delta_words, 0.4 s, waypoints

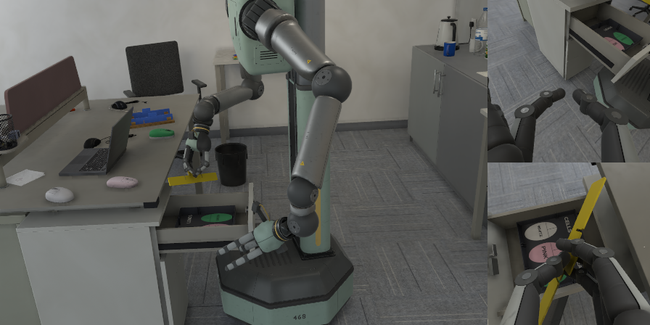R -224 703 1664, -20 81 -56, -97 -9 22, 0, tips 0 -6 144, 23 -7 141, 0 11 148, -23 -3 143. L -38 739 1216, -62 57 54, 66 0 75, 9, tips 0 15 145, 23 -102 129, 0 -12 147, -23 -101 131. Base. Camera 912, -2 38 93, 100 6 0

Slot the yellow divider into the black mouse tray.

R left 14 down 68 near 33 ccw 5 tipleft 1t500518490i500500500m500476488r500492496 L right 0 open 1t500500500i500500500m500500500r500498498 B500500500
